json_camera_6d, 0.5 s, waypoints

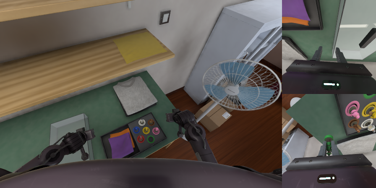R 198 142 735, -4 13 99, -100 7 -5, 15. L -316 235 672, -16 16 98, -94 28 -20, 45. Base. Head 0 54. Camera 821, 0 -58 -81
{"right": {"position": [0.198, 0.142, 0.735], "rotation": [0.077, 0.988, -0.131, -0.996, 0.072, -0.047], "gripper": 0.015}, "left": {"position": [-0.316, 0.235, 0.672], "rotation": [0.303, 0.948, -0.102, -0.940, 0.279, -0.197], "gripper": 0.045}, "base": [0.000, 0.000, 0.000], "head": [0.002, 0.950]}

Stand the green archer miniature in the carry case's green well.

{"right": {"position": [0.071, 0.241, 0.678], "rotation": [0.459, 0.887, -0.057, -0.853, 0.422, -0.306], "gripper": 0.000}, "left": {"position": [-0.316, 0.235, 0.672], "rotation": [0.303, 0.948, -0.101, -0.940, 0.279, -0.197], "gripper": 0.045}, "base": [0.000, 0.000, 0.000], "head": [0.004, 0.951]}
